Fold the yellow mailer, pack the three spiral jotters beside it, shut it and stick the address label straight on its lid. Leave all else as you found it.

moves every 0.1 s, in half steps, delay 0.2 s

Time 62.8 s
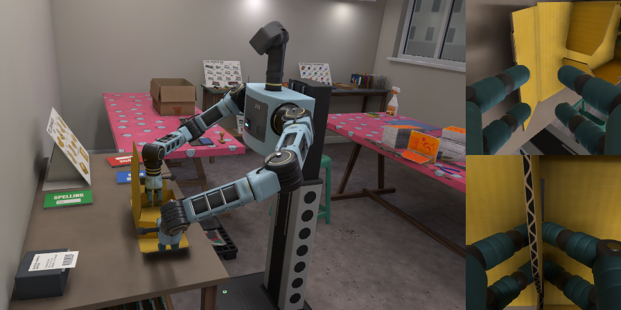C519 R430676584499600500536500407000t519491628i519504627m481504627r481492628e460617655 L459658496478572566478431568022t519519631i519481631m481481631r481519631e539590478

L509522507505496502500
L512522508505496502500
L509520507505496502500
L507516506
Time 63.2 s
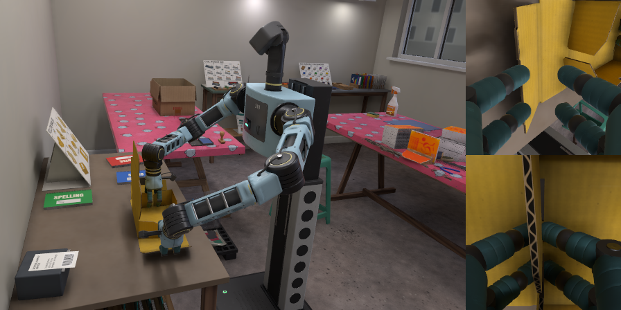C519 R430676584499600500536500407000t519491628i519504627m481504627r481492628e460617655 L460660497476570567477429566022t519519631i519481631m481481631r481519631e540591478

L503512507
L498512511
L494512517
L493512520
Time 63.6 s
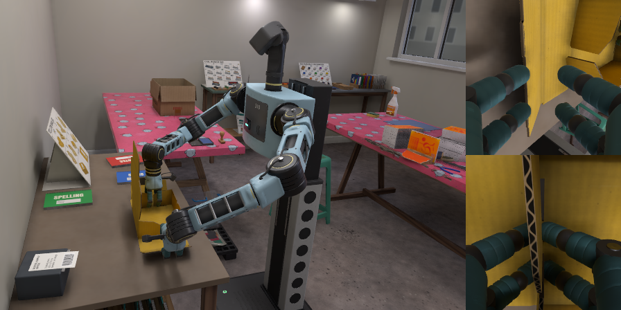C519 R430676584499600500536500407000t519491628i519504627m481504627r481492628e460617655 L461663498475569568477427565022t519519631i519481631m481481631r481519631e541592478

L492506518502500499500e490498502
L495498515504500500500
L492486518508500503500
L489476528515500505500
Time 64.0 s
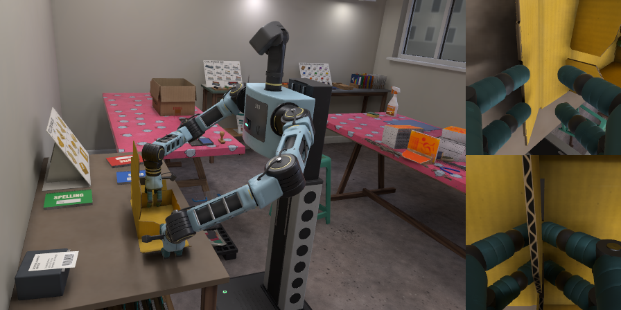C519 R430676584499600500536500407000t519491628i519504627m481504627r481492628e460617655 L460664500475568568476427564021t519519631i519481631m481481631r481519631e541593479

L485472540520500507500
L481476550523500509500
L477484558520500507500i500498501
L475494563i500496501m500496501
